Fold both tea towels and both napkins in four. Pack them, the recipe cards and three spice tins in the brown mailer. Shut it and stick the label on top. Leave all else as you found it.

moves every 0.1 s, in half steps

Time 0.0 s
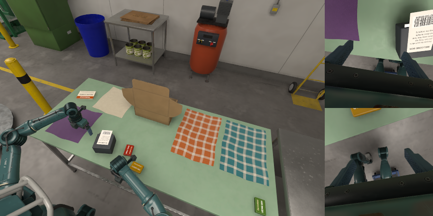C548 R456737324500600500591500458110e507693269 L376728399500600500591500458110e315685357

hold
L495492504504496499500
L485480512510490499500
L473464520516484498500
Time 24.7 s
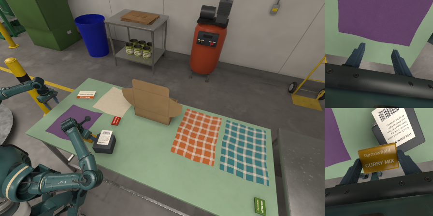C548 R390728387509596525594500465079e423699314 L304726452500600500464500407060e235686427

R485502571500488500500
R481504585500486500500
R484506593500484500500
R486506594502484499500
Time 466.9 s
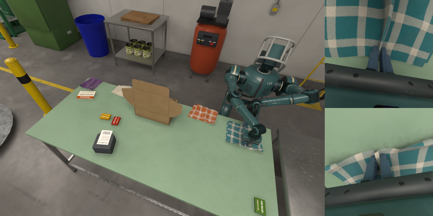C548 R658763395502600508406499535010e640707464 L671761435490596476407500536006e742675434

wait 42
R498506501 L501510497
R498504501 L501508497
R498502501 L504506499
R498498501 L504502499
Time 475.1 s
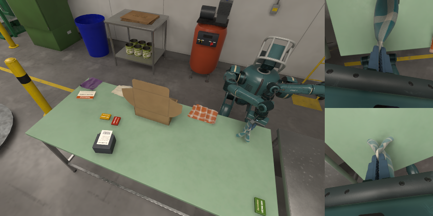C548 R654723404503600501423502564004e628686472 L678722434483596477424502565004e760664438

R476496515495536498500 L519498476495536498500
R476498515496536499500 L519500476497534497500
R477498514496534499500 L519498474497534499500e533516491
R479498514496534499500 L517498475497536499500
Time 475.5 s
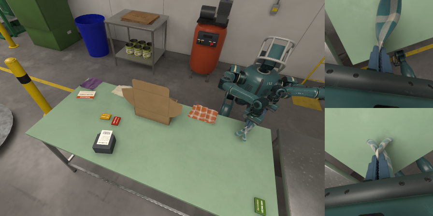C548 R649723407503600496442505581004e620686477 L682722429479596480442505582004e767668435

R479500514497536499500 L515498476496536499500
R483500512495536498500 L510500475493534498500
R487500511490534497500 L507500476490534497500
R491500512486532496500 L503500473486532496500
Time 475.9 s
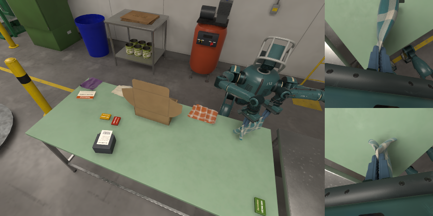C548 R646723410503599490464511593004e613685481 L684722424476595480465510593004e772672433

R491502510483530495500 L503500471483530495500
R491502510483530495500 L502500470482530496500
R491500510483530495500 L499500468482532496500e508504497
R493500509483532495500 L496502465482532498500e508504497
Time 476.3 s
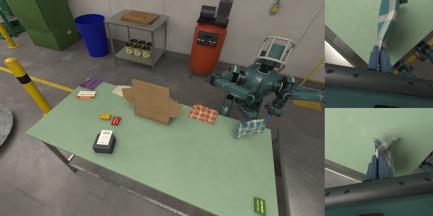C548 R644723412502597477485523596004e606686487 L684722418473593474487523596004e774673432

R493502509483532495500 L496502463482530498500
R493504509483530495500 L494502464483530495500
R493504509483530495500 L493502462483532495500
R493504509483532495500 L490504459482532496500
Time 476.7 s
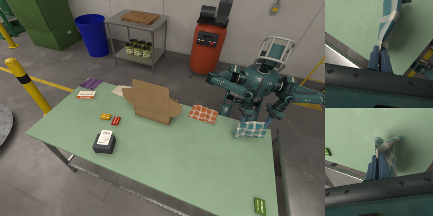C548 R643723413499594465508535593004e600686492 L683722410470590469509535593004e774675431

R495504510483532495500e485492524 L488504460482530498500
R497504510484528497500 L487504462484528497500
R498504507486524496500 L488502466484526497500
R498504505489520498500 L491502474489520498500
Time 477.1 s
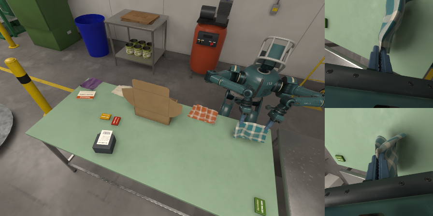C548 R642724415494589455526545585004e598685497 L681723402465587465527545585004e774679430

R499502504493516498500 L493502481491514499500
R499500503496508499500 L494500489
hold
hold
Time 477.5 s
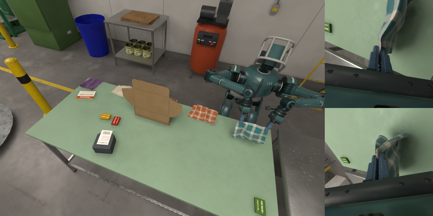C548 R642724415491588453531547583004e597685498 L680723400464586465531547583004e774680429

hold
hold
L500500500500502500500
hold
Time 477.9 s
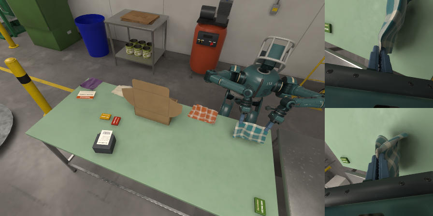C548 R642724415491588453531547583004e597685498 L680723400464586465532547583004e774680429

hold
hold
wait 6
R500518500498500501500 L501516502498500501500
R500534500496500501500 L503532501496500501500e506504498
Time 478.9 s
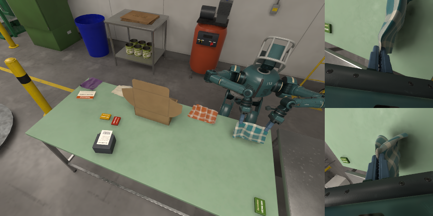C548 R642725415491588453530547583004e597685498 L680724400464586464531547582004e774680429

R501542502496502501500 L503540503496500501500
R503534509496502501500 L507532513496502501500
R511524532 L514524533496502501500
R519514553 L522512550
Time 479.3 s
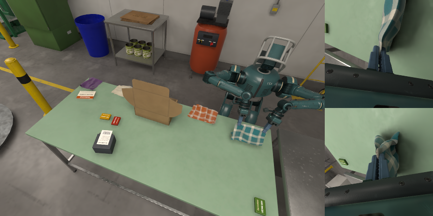C548 R643733418490587451531550581004e595688499 L681731403463585462531550581004e777682429

R524508562 L526508561
R524510562 L524510562e519488510
R523518560 L522518558
R520526557 L521524554
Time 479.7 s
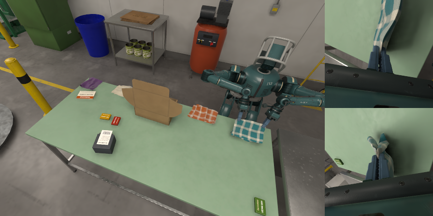C548 R648735431490586450531550581004e592688503 L686734416462584462531550581004e781680430

R518532551 L522530552
R517536547502500499500 L521534548501500497500
R516538545504500499500e496504506 L518538547503500497500
R516540545504500499500 L517542543
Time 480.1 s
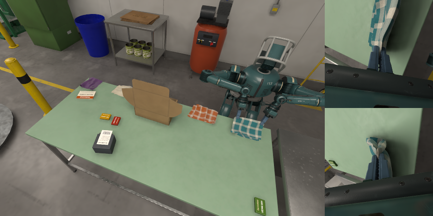C548 R651742441491587451531549582004e591690505 L690741426463585462532549581004e782681430

R517542543504500499500 L516544541504500499500
R516546541504500499500 L516544541504500499500
R515546542504500499500 L516544541506500498500
R515546542506500498500 L516544541506500498500e492508494
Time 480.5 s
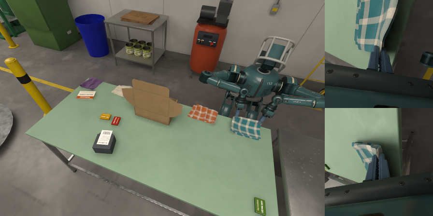C548 R655751450491588453531547583004e590693504 L694750435464586465532547582004e781684429

R513542538506500498500 L515542537
R511536532 L512536534504500499500
R509528526504500499500 L511528526
R509522518 L509520518
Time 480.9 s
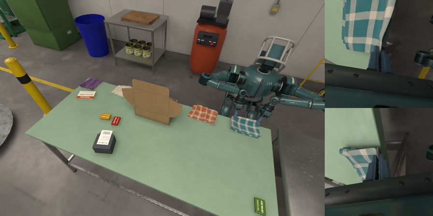C548 R657758457492589456531544584004e590696503 L696757442465588467532544584004e779686427

R505512509 L504512511502502499500
hold
R499506503
L499500498
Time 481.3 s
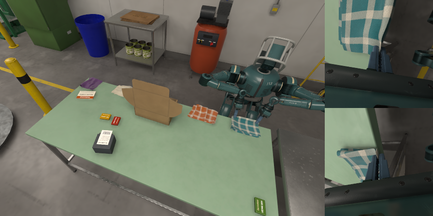C548 R658759458492589455531545584004e590697502 L697759443465588468533544584004e779687427

R500500500500500500500
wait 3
R500500500
hold
R500500500500500500500
hold
R500500500
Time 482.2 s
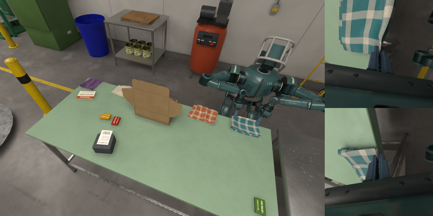C548 R658759458492589455531545584004e590697502 L697759443465588468533544584004e779687427

hold
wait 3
R500500500500500500526 L500500500500500500526
hold
hold
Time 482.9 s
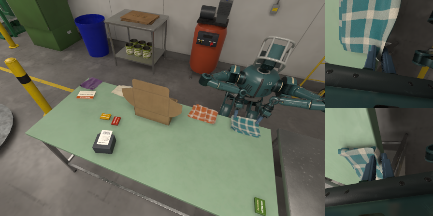C548 R658759458492589455531545584019e590697502 L697759443465588468533544584018e779687427

hold
hold
hold
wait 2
R501500504509500497530 L501494504506498498530
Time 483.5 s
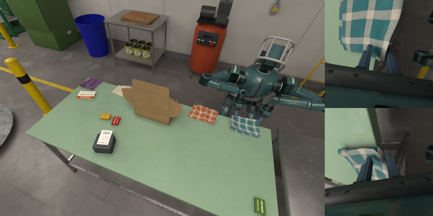C548 R658759458492589455531545584030e590697502 L697759443465588468533544584030e779687427

R503496508517502494500 L503484508513498493500
R503480508522502490500 L503468508518498491500
R503460508524502489500 L504454505522498490500
R499442503524500489500 L504440499521498488500
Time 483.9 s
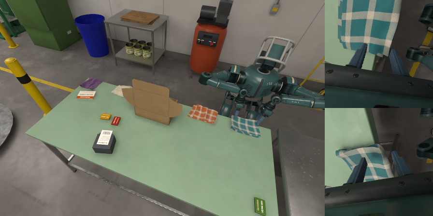C548 R658755459497595468534531589060e590694504 L697753444470593478533532589057e781684429

R494432496521500493500 L502434493518498490500
R491432486515500495500 L497432484511500490500
R489436476509500497500 L493436475507500491500
R485440463506500500500e511474496 L487440464504498492500e488476508
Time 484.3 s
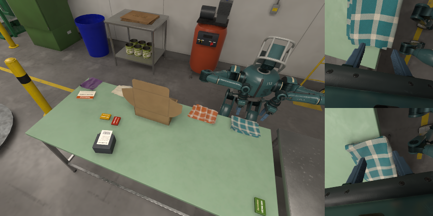C548 R656741457501598480535519592060e590690505 L697739441477596487535521591060e782680431

R484446455504500501500e516474490 L483448457504498492500e483478506
R486460460504500501500 L485460463
R490474472 L488474472501500496500
R495488485 L493488486
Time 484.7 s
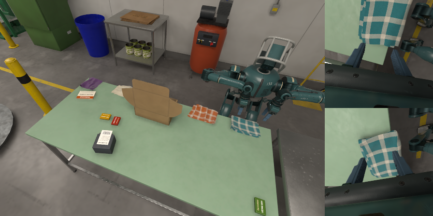C548 R654732449501599483535516592060e593686503 L694730434481597489535517592060e779677432

L496496495
hold
hold
R500500500 B496500500
B484499500
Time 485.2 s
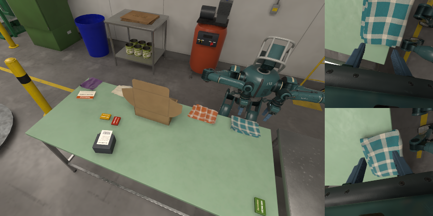C548 R653732448501598483535516592060e593686504 L694730433481598489535517592060e779676432

B467497500
B453496500
B447496500
B449496500
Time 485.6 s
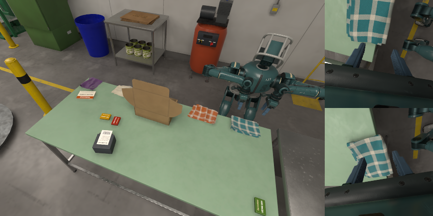C548 R658732465501598483535516592060e598686520 L698729450481598489535517592060e783676448

B459497500
B474498500
hold
hold
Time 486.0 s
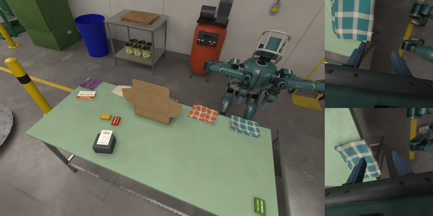C548 R662732477501598482535516592060e601686532 L702729462481597488535518592060e787676460

hold
hold
hold
hold
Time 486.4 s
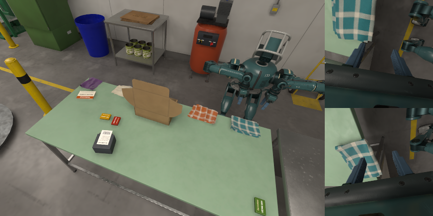C548 R662732476501598483535516592060e601686531 L702729461481598489535517592060e787676459

R503506497492500503510 L499508498492500503510
R506512494485500505500 L499514496486500507500
R507520489475500509500 L498522494479502512500
R506526487469498509500 L495528493473502514500
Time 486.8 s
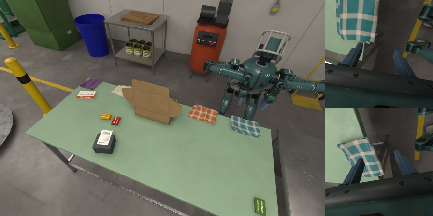C548 R663734475497596473535526590070e601686531 L702732460477595480534527590070e788677460

R508532487467498509500 L495534491471502514500
R506534487468498511500 L495536491469502515500
R506536487468498511500 L497538491469500515500
R503536490467498509500 L495538491469500515500e490506495
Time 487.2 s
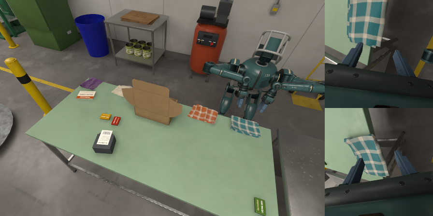C548 R664741472491587451530549582070e600688531 L701740458468586460531550581070e789678459

R500538487467500509500 L492540490469502515500e484510491
R496540482468500511500 L492542484469502513500
R492544471467500514500 L491542474469500513500
R486544467469500513500e505534477 L486542467470500513500
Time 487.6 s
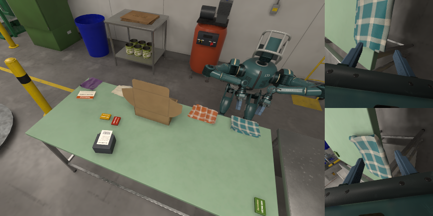C548 R663749468485572432526569568070e601694527 L699748455460571442526569568070e784682456

R487536470475500509500 L487534470476500511500
R491524480483500506500 L491524480484500508500
R496512489491500503500 L495512491491500503500
L499504496496500501500
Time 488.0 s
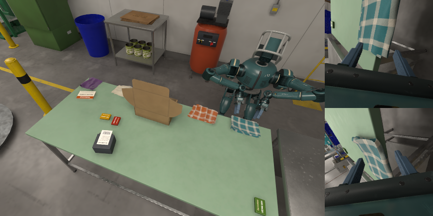C548 R662755464482562423522579558070e602699524 L697754450457561434522578558070e780689454

hold
hold
R497508491500500500514 L495508493500500500514
R493518479 L492518484
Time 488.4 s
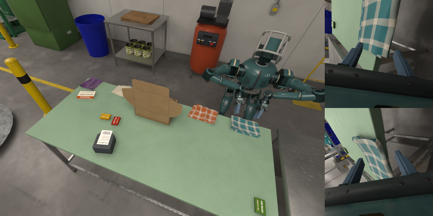C548 R661755463482561423522579557075e602700524 L697754450456561434522579558071e780689453

R491530474 L489530476
R490534472 L489534474
R490530472 L488530472e492514494
R489516470 L488518472
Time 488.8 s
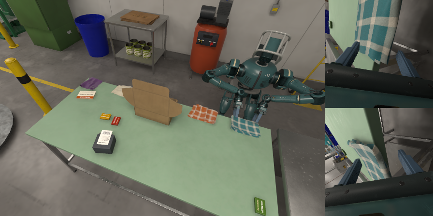C548 R659762457482561423522579558084e602704523 L695761445456561434522579558084e779693452

R490506472 L488506472
R489500476500500500496 L491498475500500500496
R492490484 L494490483
R497484491500500500488 L497484491500500500489
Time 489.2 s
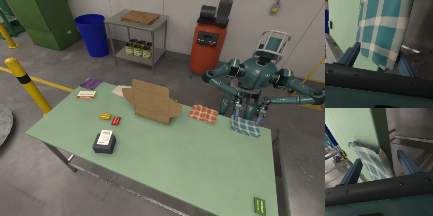C548 R658762452482561423522579558080e602704523 L693761440456561434522579558080e779693452

R499482496 L497482497
R500484500500500500487 L500484500500500500487
R501484502 L501486502
R502488506500500500484 L502490506500500500485
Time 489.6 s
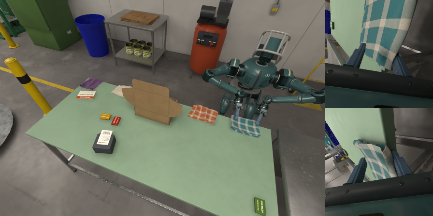C548 R657759452482561423522579558058e602702524 L693758439456561434522579558058e780691453

R502494506 L502494506
R502500506500500500484 L502500506500500500484
R503504508e500496500 L502504506
R503508508500500500485e503498497 L503508508500500500485
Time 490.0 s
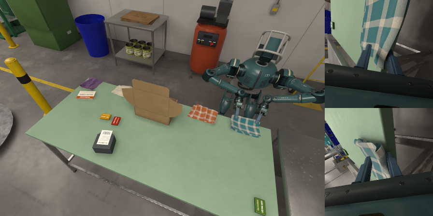C548 R658758454482562423522579558034e601701524 L693757441456561434522579558034e780691453

R503510508 L503510509
R503512509500500500487 L503510509500500500487
R503512509 L505512509
R505510507500500500493 L505510507500500500493
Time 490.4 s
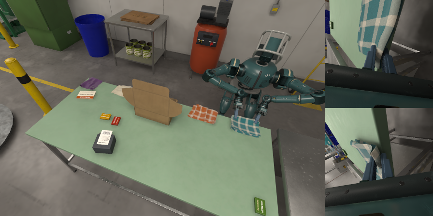C548 R659760455482561423522579558012e602702523 L694759442456561434522579558015e779692452

R504510505500500500494 L502510506500500500493
R502508506 L502508506
hold
hold
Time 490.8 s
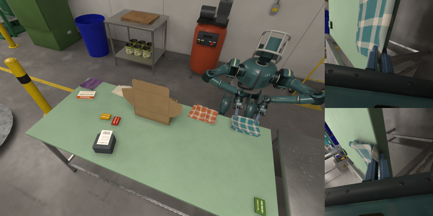C548 R659761456482561423522579557006e602703523 L694761444456561434522579557007e779693452

R499506503502500499490
hold
hold
hold
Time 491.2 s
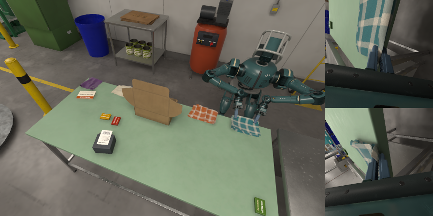C548 R659761456482560422521580556005e602703523 L694761444456561434522579557008e779693452

L500502500500500500507
hold
hold
hold
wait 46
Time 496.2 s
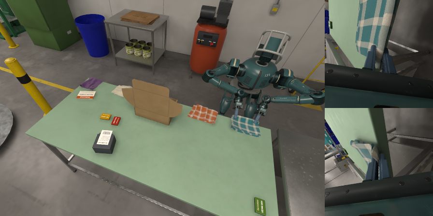C548 R659761456482560422521580556005e602703523 L694761444456561433522579557015e779694452

L499500498500500500493
L499500498500500500493
hold
hold
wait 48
